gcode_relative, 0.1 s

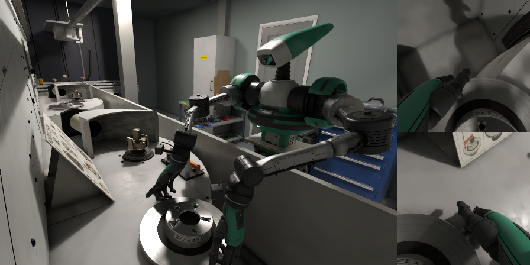R 605 15 975, 11 50 -86, 31 -84 -45, 0, tips 65 95 80, 23 80 105, 5 84 111, -13 78 106, -32 68 91. L 613 213 987, 26 -68 -68, -4 -71 70, 0, tips 64 -96 80, 23 -80 105, 5 -82 112, -13 -78 105, -31 -68 91. Base. Camera 889 532 1415, -58 -75 -31, -80 61 2

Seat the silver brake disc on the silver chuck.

T1 G91 G1 X0.8 Y0.5 Z-0.9
T2 G91 G1 X-0.3 Y0.4 Z0.1 A0.0 B-0.1 C0.1 S0.0
T2 M100 (middle) -1.0 -0.6 -0.1
